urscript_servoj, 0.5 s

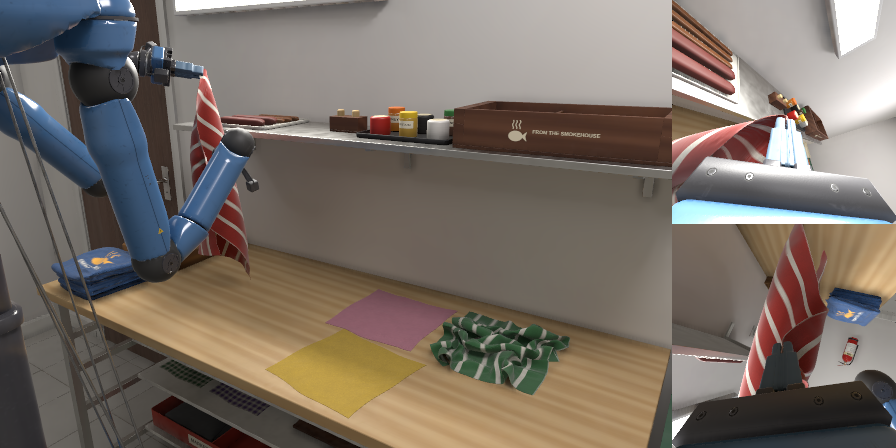R joints 4 4 132 49 -90 -74, 501 -74 421, 51 73 -46, -81 23 -53, 2. L joints -2 35 136 40 -94 -138, 567 57 676, 73 -66 -18, -35 -59 73, 2. Torso joints 841. Base. Camera -539 -1097 724, 80 52 -30, 54 -84 -2
servoj([0.0648, 0.0626, 2.3006, 0.8607, -1.5791, -1.2900]) # right
rq_move(249) # right
servoj([-0.0355, 0.6125, 2.3714, 0.6895, -1.6347, -2.4042]) # left
rq_move(250) # left
set_torso([0.841])
set_base([0.000, 0.000, 0.0000])

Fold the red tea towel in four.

servoj([0.0492, 0.0987, 2.4267, 0.6651, -1.6064, -1.3397]) # right
rq_move(240) # right
servoj([-0.0776, 0.5858, 2.4270, 0.5072, -1.6497, -2.2322]) # left
rq_move(255) # left
set_base([0.000, 0.000, -0.0002])
